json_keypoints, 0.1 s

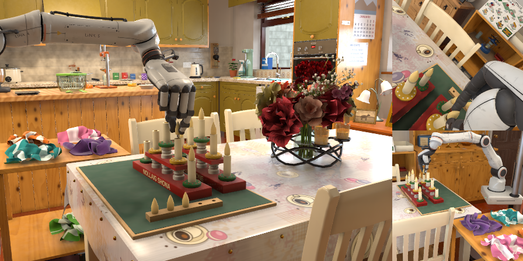R 732 174 960, -2 1 -100, 62 -78 -2, 3, tips 21 49 176, 23 82 177, 9 64 89, -15 60 79, -31 60 72. Camera 695 -863 1136, 8 98 -18, 100 -9 -1
{"arm": {"points": [734.3, 172.6, 1080.0, 725.2, 182.5, 960.2, 739.3, 164.6, 959.9], "thumb": [21.5, 49.1, 176.0], "index": [22.5, 82.2, 177.5], "middle": [9.2, 64.1, 89.3], "ring": [-14.6, 60.3, 79.4], "little": [-31.3, 59.8, 71.9]}}

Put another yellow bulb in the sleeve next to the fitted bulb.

{"arm": {"points": [734.0, 171.5, 1077.1, 726.1, 180.5, 957.3, 738.5, 164.8, 957.0], "thumb": [22.4, 59.1, 173.3], "index": [24.0, 72.1, 174.2], "middle": [9.1, 64.2, 89.3], "ring": [-14.9, 60.7, 79.0], "little": [-30.7, 59.8, 72.0]}}
